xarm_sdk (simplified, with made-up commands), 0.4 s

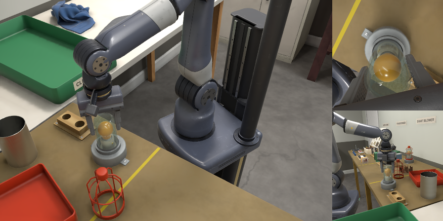R 401 24 110, 0 0 -100, 95 -30 0, 60. Camera 605 620 705, -43 -62 -66, -83 56 0
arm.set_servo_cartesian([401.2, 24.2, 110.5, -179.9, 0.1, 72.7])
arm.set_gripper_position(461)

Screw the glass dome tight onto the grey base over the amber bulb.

arm.set_servo_cartesian([402.1, 24.3, 109.3, -179.9, 0.5, 69.9])
arm.set_gripper_position(567)
